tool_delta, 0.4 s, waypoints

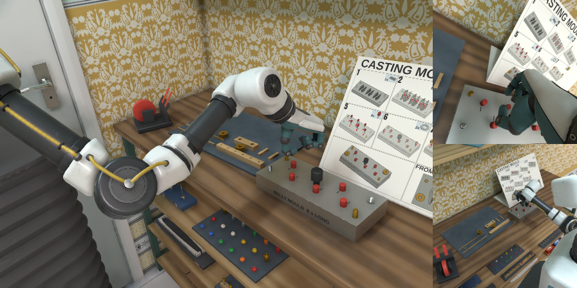R 156 425 690, 2 100 3, 94 -3 35, 11, tips 17 29 106, 18 65 108, 7 44 74, -10 40 66, -22 39 59. Base. Camera 522, -5 48 87, 99 10 0

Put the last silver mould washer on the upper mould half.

R599467501503500449499i500500500m500500500l501500499 B500500500
